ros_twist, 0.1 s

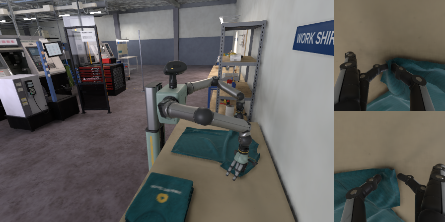R 579 -323 37, 0 0 -100, -62 -78 0, 36, tips 0 -28 145, 23 98 133, 0 26 147, -23 103 129. L 599 331 36, 0 -1 -100, 62 -79 0, 1, tips 0 11 142, 23 -84 143, 0 -8 143, -23 -78 145. Base. Camera 425 -1321 822, -29 89 -36, 95 29 -3

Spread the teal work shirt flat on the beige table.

right_twist: {linear: {x: -0.031, y: -0.043, z: 0.080}, angular: {x: 0.00, y: 0.00, z: 0.00}}
right_gripper: {position: 0.036}
right_thumb: {thumb_x: 0.000, thumb_y: 0.000, thumb_z: 0.000}
right_index: {index_x: 0.000, index_y: 0.000, index_z: 0.000}
right_middle: {middle_x: 0.000, middle_y: 0.000, middle_z: 0.000}
right_ring: {ring_x: 0.000, ring_y: 0.000, ring_z: 0.000}
left_twist: {linear: {x: 0.000, y: 0.000, z: 0.000}, angular: {x: 0.00, y: 0.00, z: 0.00}}
left_gripper: {position: 0.000}
left_thumb: {thumb_x: 0.000, thumb_y: 0.000, thumb_z: 0.000}
left_index: {index_x: 0.000, index_y: 0.000, index_z: 0.000}
left_middle: {middle_x: 0.000, middle_y: 0.000, middle_z: 0.000}
left_ring: {ring_x: 0.000, ring_y: 0.000, ring_z: 0.000}
cmd_vel: {linear: {x: 0.000, y: 0.000}, angular: {z: 0.00}}
